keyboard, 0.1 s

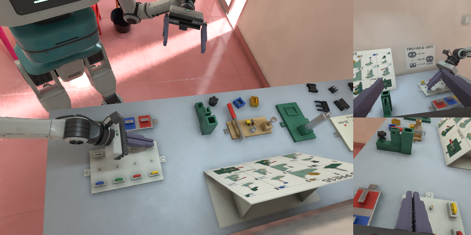R 10 704 295, 75 64 17, 22 0 -97, 3. L 109 513 598, -3 7 -100, -100 -7 3, 128. Base. Camera 1538, 13 86 50, 99 -15 0

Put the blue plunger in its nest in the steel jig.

R> a8 r8 w8 x3
